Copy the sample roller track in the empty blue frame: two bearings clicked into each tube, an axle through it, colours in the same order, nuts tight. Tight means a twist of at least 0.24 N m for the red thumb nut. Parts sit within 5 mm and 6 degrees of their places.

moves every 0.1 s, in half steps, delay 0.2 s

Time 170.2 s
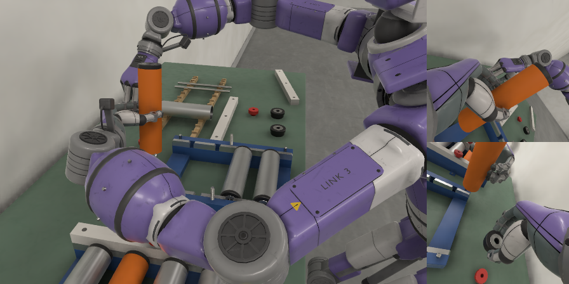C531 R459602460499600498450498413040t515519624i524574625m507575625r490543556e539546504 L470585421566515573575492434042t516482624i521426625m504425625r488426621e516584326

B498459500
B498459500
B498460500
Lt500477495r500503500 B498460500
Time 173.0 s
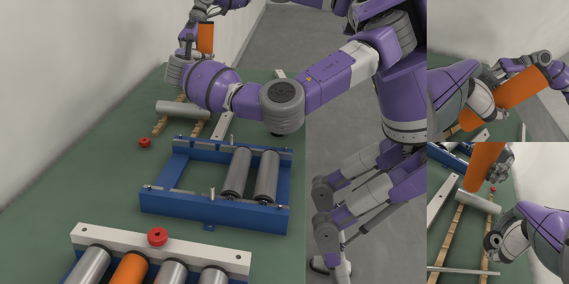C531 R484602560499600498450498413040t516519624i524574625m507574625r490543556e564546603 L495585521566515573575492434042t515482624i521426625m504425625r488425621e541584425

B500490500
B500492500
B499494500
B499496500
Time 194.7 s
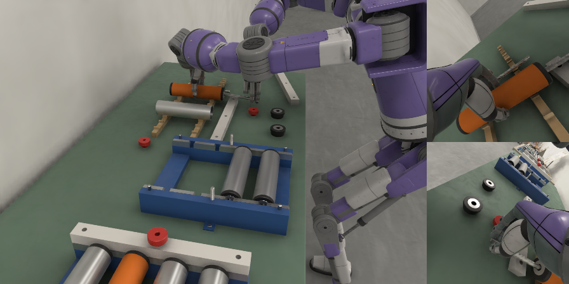C531 R539629540500600500484500401008t515532625i524555626m507554626r490540566e577553622 L488627551499600500477500403042t515482625i522426625m503426625r487426621e531574477

Rr500500497
Rr500500497
Rt501516495
Rr500500497
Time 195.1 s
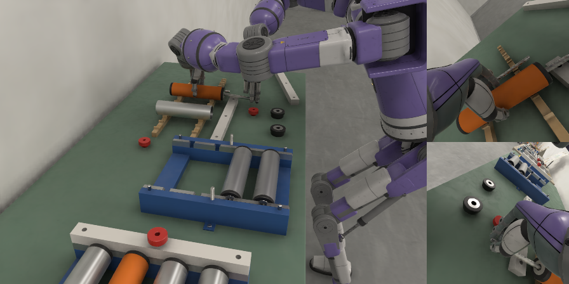C531 R539629540500600500484500401005t515535624i524555626m506555625r490540562e577553622 L488627551499600500477500403042t515482625i522426625m503426625r487426621e531574477

hold
Rr500501497
R494496500
R486490502 Lt499476494i499513497m501507498
R473488503i498489496r500501499
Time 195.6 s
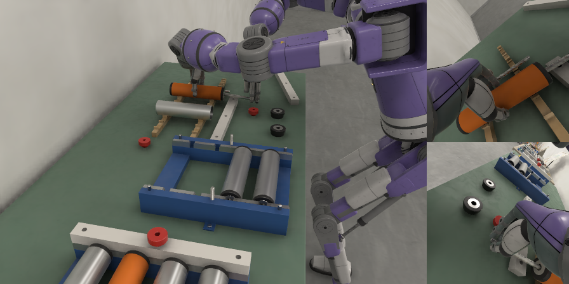C531 R539629540500600500484500401005t515535625i524555626m506555625r490541558e577553622 L488627551499600500477500403042t515482625i522426625m503426625r487426621e531574477

R463490505
R457494507
R454498509r500501499
R456500508
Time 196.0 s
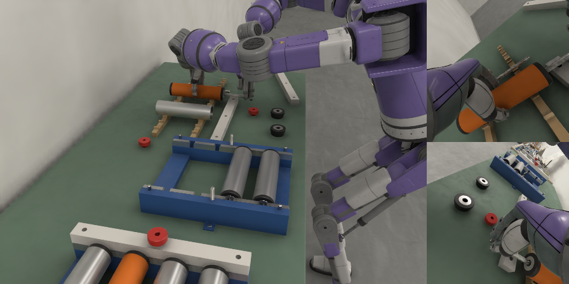C531 R532627541500600500484500401005t515534625i525554626m506554625r490542557e575553621 L488627551499600500477500403042t515483625i521426625m504426625r487426621e531574477

R462500507
R469500504
R474500505
R482500503
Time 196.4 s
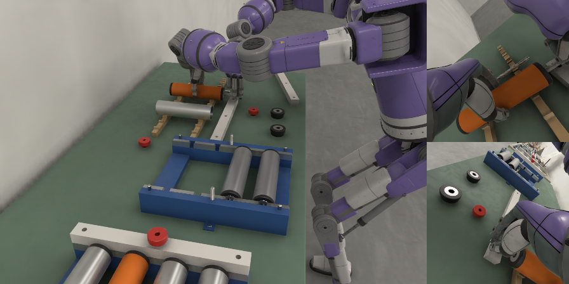C531 R523627543501600500484500401005t516534625i525554626m506554625r490543556e572556619 L488627551499600500477500403042t515483625i521426625m504426625r487426621e531574477

hold
hold
hold
R497500499
R496500500
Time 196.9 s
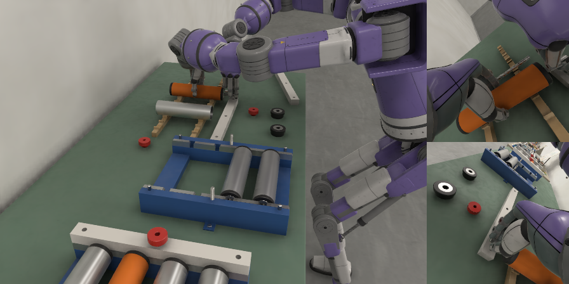C531 R520627544500600500484500401005t515534625i525554626m506554625r490543556e571556617 L488627551499600500477500403042t515483625i521426625m504426625r487426621e531574477

R493500499
R491500499i496489495m500496498
R490500502
R490502502
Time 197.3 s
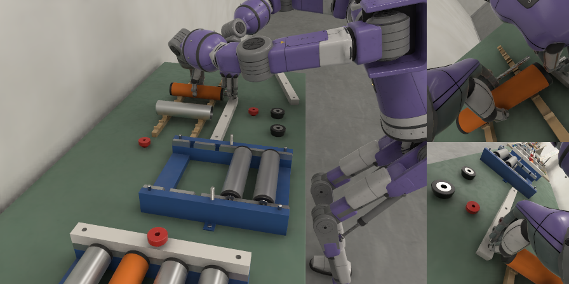C531 R519627544500600500484500401005t516534625i525554626m506554625r490543556e571556617 L488627551499600500477500403042t515483625i521426625m504426625r487426621e531574477

R490502502
R490500502
R490500502
R492500501
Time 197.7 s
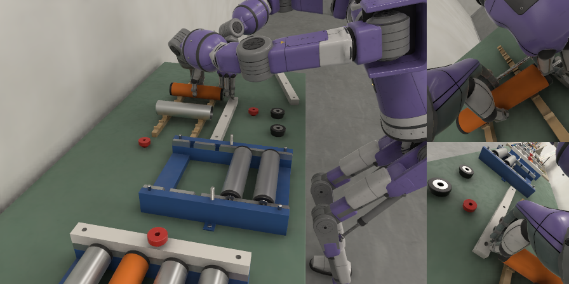C531 R517627544500600500484500401005t515534625i524554626m507554625r490543556e570557616 L488627551499600500477500403042t515483625i521426625m504426625r487426621e531574477

hold
R498500501
hold
hold
Rt500513496i498492497m500497499
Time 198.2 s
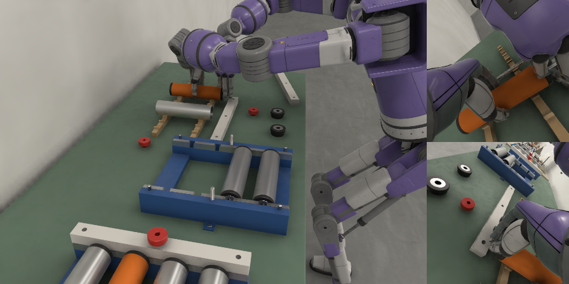C531 R516626544500600500484500401007t516533625i524555626m507555625r490543556e569557615 L488627551499600500477500403042t515483625i521426625m504426625r487426621e531574477

Rt500504499i500497499m500499500
Rt500499500i500501500m500501500
Rt500499500i500501500m500501500 Lt501476495i500512498
Rt500498500i499502500m500502500
Rt500498500i500502500m500503500
Rt500495500i500507500m500507500r500499502
Rt500497500r500499505
Rt500500499i500505499r500499505
Rm500502500r500499506
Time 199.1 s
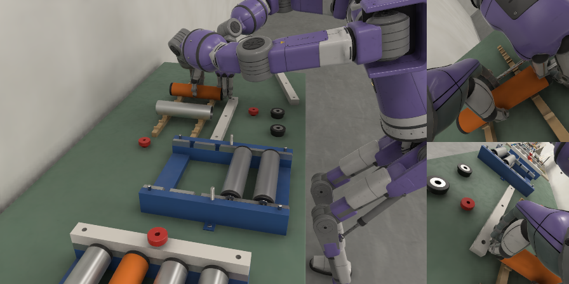C531 R516627544500600500484500401014t515530625i524559626m507559625r490543556e569557615 L488627551499600500477500403042t515483625i521426625m504426625r487426621e531574477

R502500499r500499505
R508500499r500499504
R516500497
R526500495
